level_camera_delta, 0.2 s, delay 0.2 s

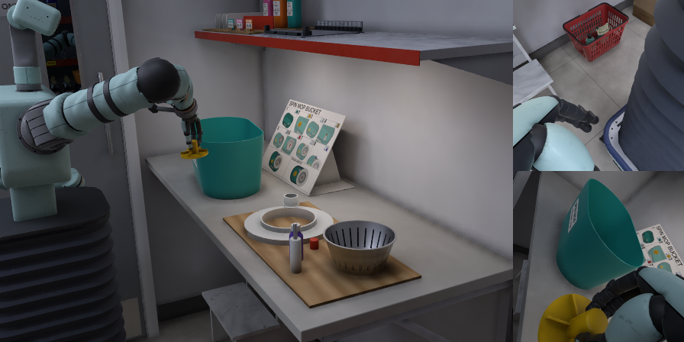R -200 377 1509, 1 100 0, 29 0 96, 18, tips 13 24 104, 19 55 105, 5 55 104. L -638 731 1680, -35 77 -54, -86 -49 -14, 81, tips 13 10 103, 18 -89 104, 3 -90 105. Base. Camera 1501, -1 29 96, 100 5 0

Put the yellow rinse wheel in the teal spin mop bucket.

R501500499500500500485t501517495i499492498m500494499 L500500499 B555598511
